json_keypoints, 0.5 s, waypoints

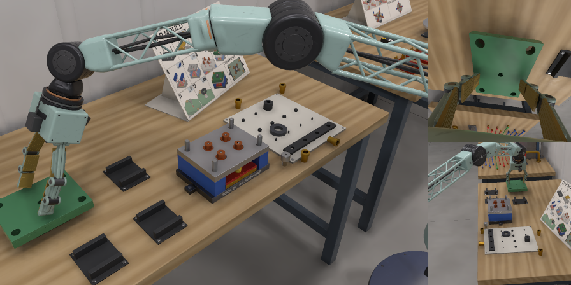R 992 -741 72, 47 0 -88, 0 100 0, 112. Camera 1166 99 780, -53 -60 -60, -75 66 0
{"arm": {"points": [935.4, -740.8, 177.8, 991.8, -807.1, 71.9, 992.2, -674.7, 72.1]}}

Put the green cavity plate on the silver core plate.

{"arm": {"points": [935.3, -740.5, 139.1, 991.5, -838.5, 33.1, 992.1, -642.5, 33.4]}}
